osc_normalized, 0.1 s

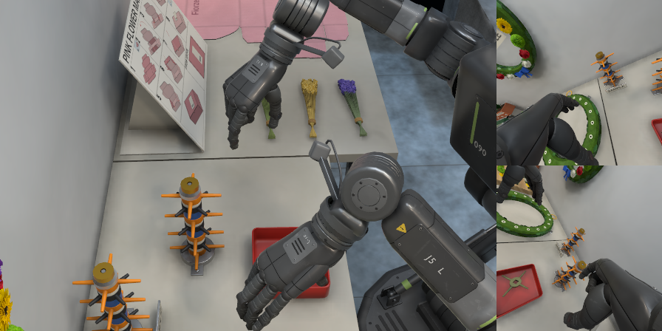R 521 -155 261, 1 0 -100, 96 26 1, 47, tips 15 4 124, 15 89 126, 6 44 74, -10 41 66, -21 40 59. L 599 146 239, 0 0 -100, -100 0 0, 96, tips 15 12 123, 21 -106 124, 4 -106 125, -13 -107 122, -28 -104 102. Camera 811 560 973, -25 -65 -72, -93 37 -1

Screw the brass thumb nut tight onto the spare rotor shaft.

done
